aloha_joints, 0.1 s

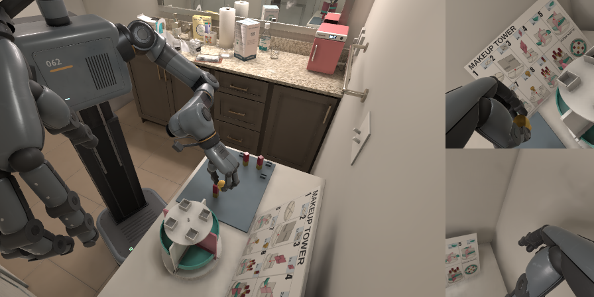R joints 103 49 -58 47 -107 94 -128, 702 -168 578, -3 23 -97, 86 -49 -14, 96, tips 17 -13 122, 29 106 123, 6 107 125, -18 107 121. L joints 31 43 -43 113 20 -85 68, 589 153 200, 0 -2 -100, -98 -21 0, 17, tips 15 -28 123, 25 -61 125, 6 -63 124, -14 -42 56. Torso joints 769. Camera 910 -172 769, -52 52 -68, 69 72 3
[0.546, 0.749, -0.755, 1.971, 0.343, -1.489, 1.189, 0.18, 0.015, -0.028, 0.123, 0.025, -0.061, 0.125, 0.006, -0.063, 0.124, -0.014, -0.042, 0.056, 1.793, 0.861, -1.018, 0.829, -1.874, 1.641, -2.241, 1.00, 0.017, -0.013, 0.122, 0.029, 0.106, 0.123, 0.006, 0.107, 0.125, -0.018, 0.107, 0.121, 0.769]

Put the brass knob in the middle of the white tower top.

[0.707, 0.562, -0.819, 1.867, 0.298, -1.694, 1.325, 0.03, 0.022, -0.066, 0.107, 0.023, -0.040, 0.116, 0.006, -0.047, 0.116, -0.013, -0.042, 0.056, 1.791, 0.863, -1.017, 0.831, -1.873, 1.640, -2.241, 1.00, 0.017, -0.013, 0.122, 0.029, 0.106, 0.124, 0.006, 0.107, 0.125, -0.018, 0.107, 0.121, 0.769]
